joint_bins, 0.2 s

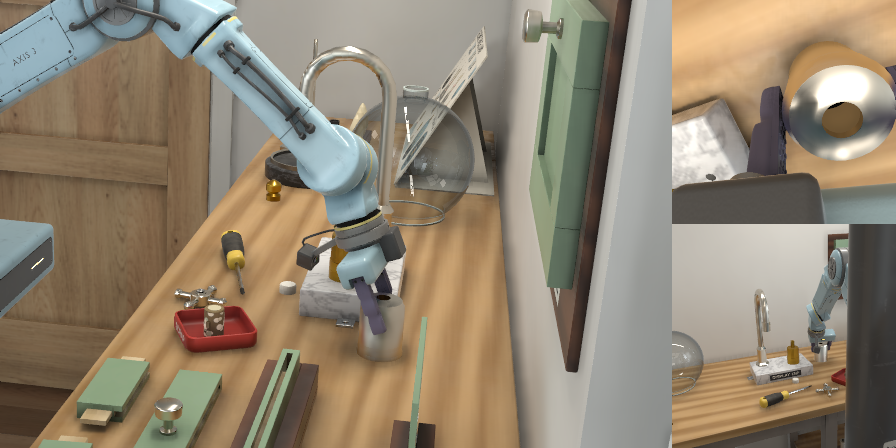R joints 10 50 3 80 -13 30 -3, 740 -98 893, 40 -6 -91, -15 -99 0, 56. Torso joints 509. Base. Camera 791 -1356 1415, -9 94 -32, 99 12 6

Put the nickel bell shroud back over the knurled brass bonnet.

128 128 128 128 128 128 128 164 128 128 128 128
